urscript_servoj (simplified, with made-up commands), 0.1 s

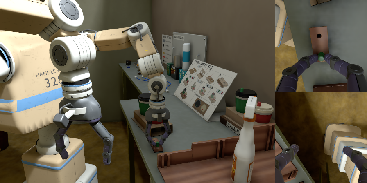R joints 134 41 -121 122 -72 26 -17, 340 -288 194, 0 0 -100, -100 -6 0, 88, tips 0 -53 146, 0 52 146. L joints 102 -4 -122 75 -60 18 17, 425 81 35, 0 0 -100, 89 45 0, 10, tips 0 14 146, 0 -13 147. Torso joints 476. Base. Camera 594 -671 487, -29 91 -30, 95 30 -2
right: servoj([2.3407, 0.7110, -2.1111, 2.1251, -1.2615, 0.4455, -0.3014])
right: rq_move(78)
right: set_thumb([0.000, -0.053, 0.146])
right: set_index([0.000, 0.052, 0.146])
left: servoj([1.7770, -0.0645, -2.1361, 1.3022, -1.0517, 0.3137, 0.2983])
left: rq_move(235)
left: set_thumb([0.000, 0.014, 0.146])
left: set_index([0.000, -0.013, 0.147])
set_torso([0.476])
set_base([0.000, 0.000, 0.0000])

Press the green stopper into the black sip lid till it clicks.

right: rq_move(76)
left: servoj([1.7788, -0.0629, -2.1359, 1.3029, -1.0527, 0.3152, 0.2972])
left: rq_move(255)
left: set_thumb([0.000, 0.001, 0.139])
left: set_index([0.000, 0.008, 0.136])
set_base([0.000, 0.000, -0.0003])
